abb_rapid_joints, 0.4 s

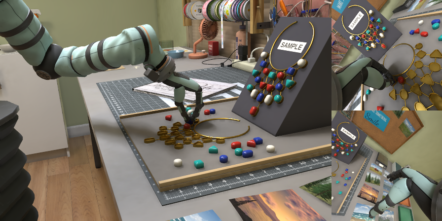R joints 124 34 -89 104 -129 93 -109, 464 55 325, 0 0 -100, 100 0 0, 81, tips 13 -10 103, 18 89 104, 3 90 105. L joints 9 42 -11 116 41 -94 79, 450 344 32, 1 0 -100, -92 -38 -1, 1, tips 13 -34 104, 18 -46 104, 3 -48 105. Torso joints 232. Camera 485 -395 286, -11 95 -30, 99 10 -7
T_ROB_R: MoveAbsJ [124.2,33.8,-89.2,103.6,-129.1,93.4,-108.8], vmax, fine, tool0;
T_ROB_R: g_MoveTo 80.6;
T_ROB_R: Set_thumb [12.6,-10.3,103.3];
T_ROB_R: Set_index [17.8,89.0,104.3];
T_ROB_R: Set_middle [3.4,89.6,105.3];
T_ROB_L: MoveAbsJ [8.8,41.9,-11.2,116.1,41.4,-93.9,78.7], vmax, fine, tool0;
T_ROB_L: g_MoveTo 0.9;
T_ROB_L: Set_thumb [12.7,-33.8,103.9];
T_ROB_L: Set_index [17.6,-46.0,104.4];
T_ROB_L: Set_middle [3.2,-48.5,105.2];
Set_torso [231.9];

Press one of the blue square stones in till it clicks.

T_ROB_R: MoveAbsJ [124.2,33.8,-89.2,103.7,-129.1,93.4,-108.8], vmax, fine, tool0;
T_ROB_L: MoveAbsJ [8.8,41.9,-11.0,116.4,41.8,-94.4,78.9], vmax, fine, tool0;
T_ROB_L: g_MoveTo 16.5;
T_ROB_L: Set_thumb [12.8,-23.3,104.9];
T_ROB_L: Set_index [17.6,-56.1,105.4];
T_ROB_L: Set_middle [3.1,-55.7,105.1];
